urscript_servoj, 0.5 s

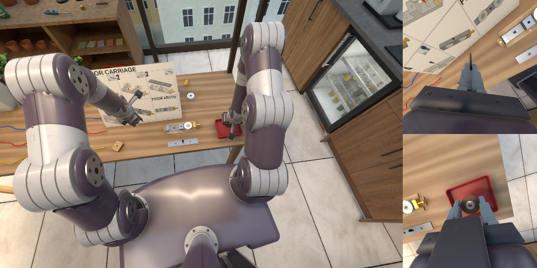R joints 13 48 8 132 1 -29 1, 393 -267 76, 33 -8 -94, -25 -97 0, 43. L joints -2 21 35 102 -4 1 130, 478 170 152, 34 -1 -94, -79 -55 -28, 4. Torso joints 851. Camera 3 -17 826, 43 -11 -90, -26 -97 0
servoj([0.2268, 0.8402, 0.1430, 2.3100, 0.0089, -0.5040, 0.0137]) # right
rq_move(139) # right
servoj([-0.0436, 0.3729, 0.6072, 1.7868, -0.0690, 0.0233, 2.2608]) # left
rq_move(243) # left
set_torso([0.851])

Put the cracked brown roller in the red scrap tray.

servoj([0.2460, 0.8751, 0.1529, 2.2836, -0.0053, -0.5207, 0.0075]) # right
rq_move(166) # right
servoj([-0.0433, 0.3720, 0.6082, 1.7857, -0.0709, 0.0245, 2.2624]) # left
rq_move(255) # left
